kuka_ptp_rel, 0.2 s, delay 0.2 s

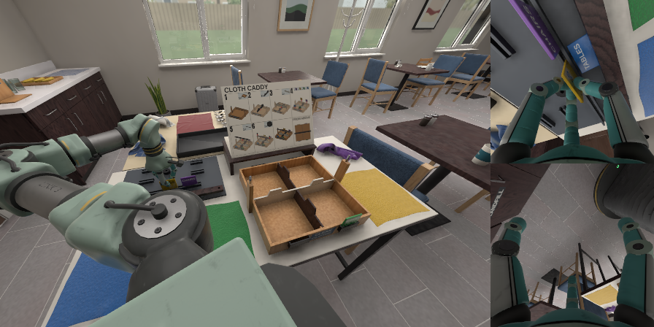R joints -3 126 5 120 -83 88 92, 334 -406 241, 0 0 -100, 0 100 0, 142, tips 0 -82 147, 71 41 147, -71 41 147. L joints 90 135 -96 111 -123 101 -161, 46 635 58, 0 0 -100, -27 -96 0, 1, tips 0 11 146, 6 -5 145, -5 -5 146. Torso joints 352. Base. Head 58 40. Camera 66 73 546, 41 65 -64, 85 -53 0

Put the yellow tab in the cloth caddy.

L: PTP_REL {A1 -0.47, A2 -0.02, A3 0.72, A4 -0.11, A5 0.32, A6 0.32, A7 -0.28}
L: GRIP(15.8)
